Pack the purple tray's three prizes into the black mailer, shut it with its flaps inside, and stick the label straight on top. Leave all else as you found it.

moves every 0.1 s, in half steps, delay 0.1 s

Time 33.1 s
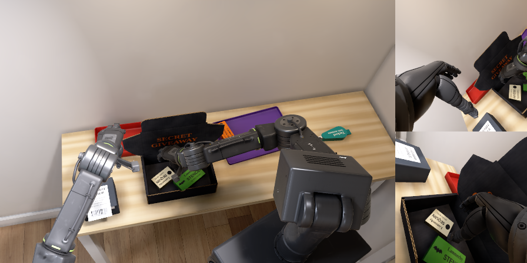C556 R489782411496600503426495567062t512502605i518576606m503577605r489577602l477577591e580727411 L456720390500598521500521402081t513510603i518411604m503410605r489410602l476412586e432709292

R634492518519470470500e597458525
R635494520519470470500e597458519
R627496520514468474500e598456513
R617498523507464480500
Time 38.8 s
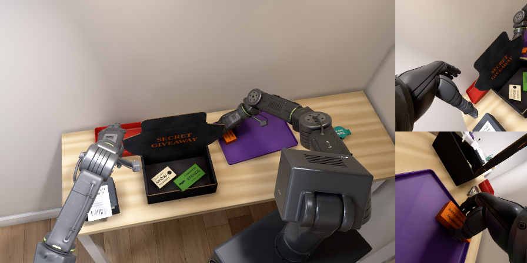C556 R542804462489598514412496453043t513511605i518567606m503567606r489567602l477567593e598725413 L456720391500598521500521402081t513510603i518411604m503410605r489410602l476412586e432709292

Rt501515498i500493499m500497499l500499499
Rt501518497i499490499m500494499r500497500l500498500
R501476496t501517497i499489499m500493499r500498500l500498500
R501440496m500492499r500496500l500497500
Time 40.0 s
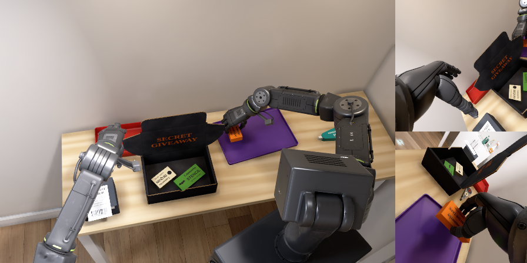C556 R546785452504599513404507475039t514514605i517567605m503566605r489562602l477562592e619708415 L456720391500598521500521402081t513510603i518411604m503410605r489410602l476412586e432709292

R528482437495544479500e530454495
R528482437495544479500e522454497
R524484438495544479500e519466495
R520484437495544479500e512476497
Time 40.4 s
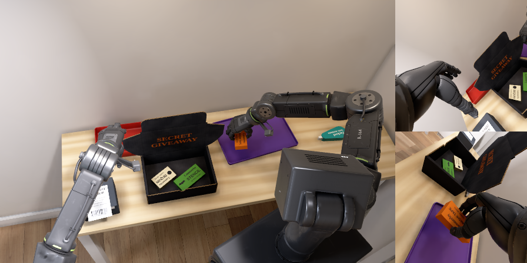C556 R552782442519598508402519499039t513514604i517566605m503566605r489562602l477562592e625700414 L456720391500598521500521402081t513510603i518411604m503410605r489410602l476412586e432709292

R507486438495544481500e497482503
R493488440498544482500e482486509
R472488443505544486500e468496514
R451490444515542492500
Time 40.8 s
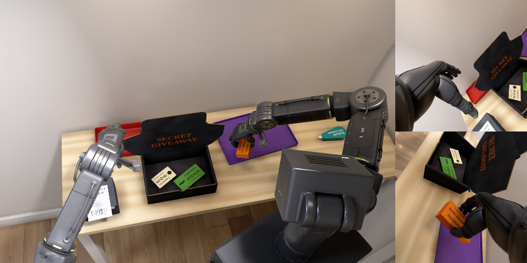C556 R553780432530595500407530522039t513514604i517566605m503566605r489562602l477562592e626697414 L456720391500598521500521402081t513510603i518411604m503410605r489410602l476412586e432709292

R431494445522542497500
R414494445525542500500
R401496448526540504500
R392498448526540506500
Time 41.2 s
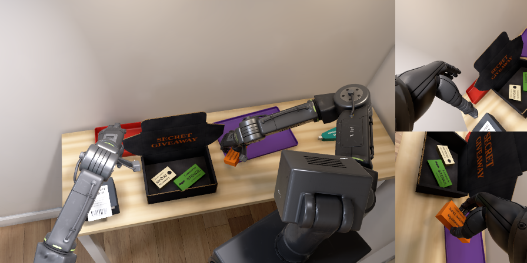C556 R542779423534594504416528547039t513514604i517566605m503566605r489562602l477562592e617698417 L456720391500598521500521402081t513510603i518411604m503410605r489410602l476412586e432710293

R385502452524534513500
R380504456520528524500e383544500
R375508461517522535500e397544492
R373510463514518540500e404546485
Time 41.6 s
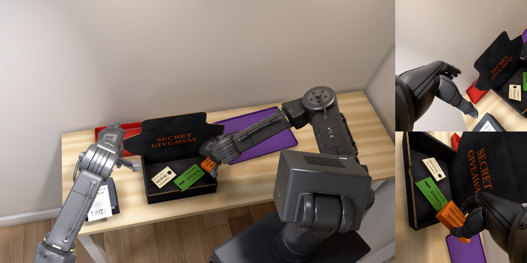C556 R522780416527596510426514565039t513514604i517566605m503566605r489562602l477562592e597705419 L456720391500598521500521402081t513510603i518411604m503410605r489410602l476412586e432710293

R393510469511514536500
R433506479
Rt498518496i501491499r501498500
hold
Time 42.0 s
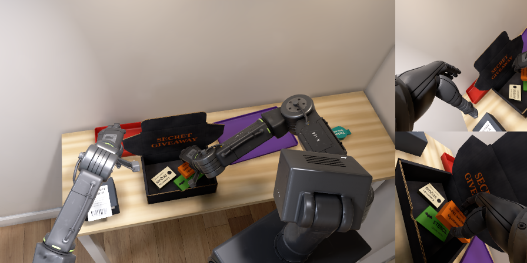C556 R505781411511598514430498571039t513514604i517566605m503566605r489562602l477562592e583712417 L456720390500598521500521402081t513510603i518411604m503410605r489410602l476412586e432709292

hold
hold
hold
Rt501518497r500497499
R502500501
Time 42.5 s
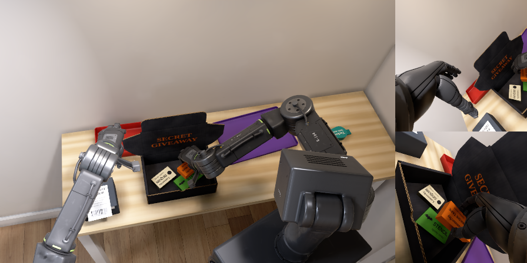C556 R505781412510598514430497571040t511514604i518566605m503566605r490563603l477562592e583712417 L456720390500598521500521402081t513510603i518411604m503410605r489410602l476412586e432709292

R505502503
hold
Rt502519496i499491499
R502498500
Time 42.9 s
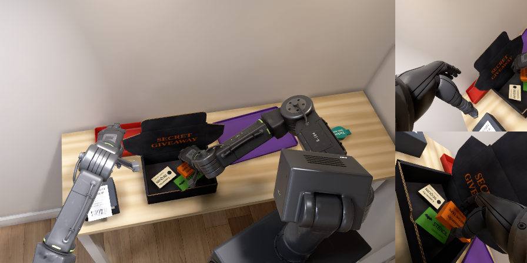C556 R505782412510598514430497571040t512513604i518566605m503566605r490563602l477562592e583712417 L456720390500598521500521402081t513510603i518411604m503410605r489410602l476412586e432709292

hold
hold
R501530498
R501562498
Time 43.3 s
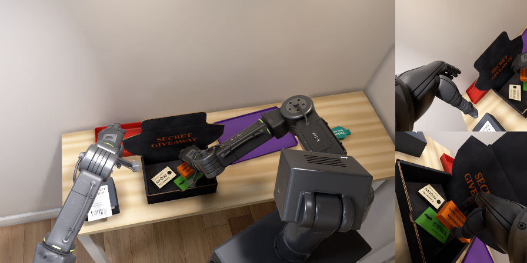C556 R505782412510598514430497571040t513514604i518566605m503566605r490562602l477562592e583712417 L456720390500598521500521402081t513510603i518411604m503410605r489410602l476412586e432709292

R503586497e485546483
R502584500
R502568500
R502548500
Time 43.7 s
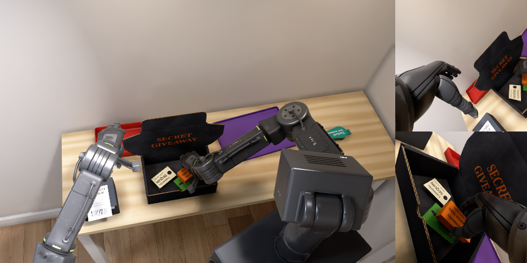C556 R505793412510598514430497571040t513514604i518566605m503566605r490562602l477562592e581718415 L456720391500598521500521402081t513510603i518411604m503410605r489410602l476412586e432709292

R501526498
hold
hold
R504500499
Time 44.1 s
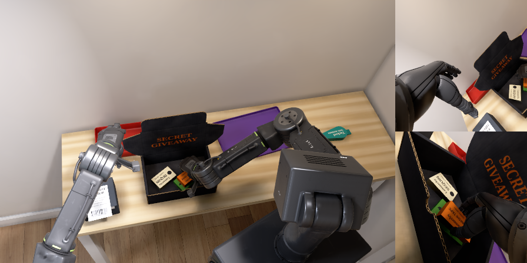C556 R505800412510598514430497571040t513514604i518566605m503566605r490562602l477562592e581722413 L456720390500598521500521402081t513510603i518411604m503410605r489410602l476412586e432709292

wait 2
Rt500509499i500495500m500497500r500499500 Lt500495501i500505501m500506500r500506500l500504502
Rt501500500i500499500m500499500r500499500 Lt500489501i500511501m500511500r500511500l500508504
R504500501t500499500i500501500m500501500r500501500l500501500 Lt500489501i500513501m500512500r500512500l500508504
R504492501t500499500i500502500m500502500r500502500l500502500 Lt500488500i500511500m500512500r500512500l500506503
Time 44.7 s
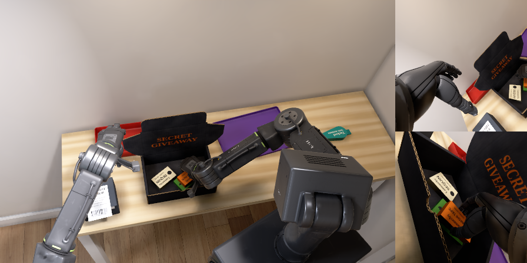C556 R505800412510598515430497571041t513513605i518567606m503567606r490562602l477562592e581722413 L456720390500598521500521402076t513505604i518417605m503416605r490416602l476416588e432709292

R504454499t500499500i500502500m500502500r500503500l500503500 Lt500489500i500511500m500512500r500512500l501508502
R502412500t500498500i500503500m500503500r500504500l500504500e511450520 Lt500488500i500511500m500512500r500512500l501510502
R508390500497500505500t500495500i500504500m500503500r500508500l500507500e527438526 Lt500488500i500511500m500512500r500512500l500511501
R517396504491500513500i500502500e547440525 Lt500489500i500510500m500511500r500510500l500512500
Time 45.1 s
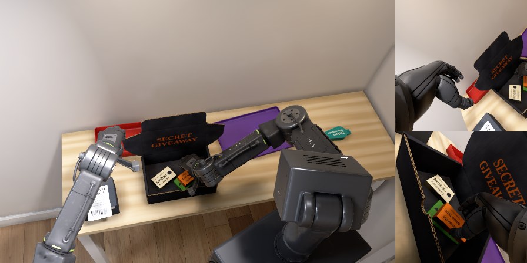C556 R505794412510598514430497571045t513511605i518569606m503569606r490565602l477566592e582719414 L456720391500598521500521402046t513491605i518432606m503432605r490432602l477427592e432709292

R533420508482500521500t499498500 Lt500492500i500506500m500505500r500505500l500510500
R546440511474502529500l500503500 Lt500497500i500504500m500503500r500503500l500504500
R557456515471502534500 Li500503500l500502500
R560464516470502536500 Lt500494498i500505499m500503499
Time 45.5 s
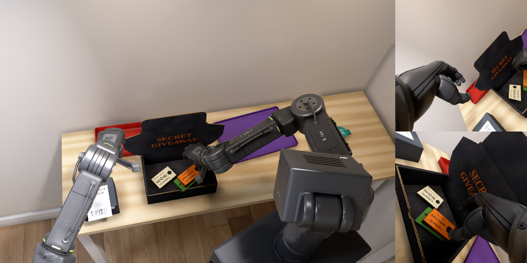C556 R509780413500600507430495572051t513507605i518571606m503571606r490572602l477572592e593711418 L456720390500598521500521402026t513480605i518442606m503441605r490441602l477439592e432709292

R560466516468502539500 Lt500499500i500500499m500501500
R558466517468502539500 Li500498500
R557468515468502539500
R557468515468500539500 L500502502500500498500
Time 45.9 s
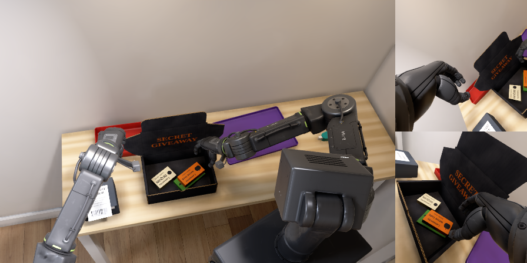C556 R518774415479597489432494574051t512507605i518571606m503571606r490572602l477573592e614709416 L456720391500598521500521402023t513478604i518444605m503443605r490442602l477440592e432709292

R559468514468500539500 L492520518499496486500
R557468515470500538500 L482542537495494472500
R556470517470502536500 L474558552494490460500
R552472520468502537500 L471566557495490456500
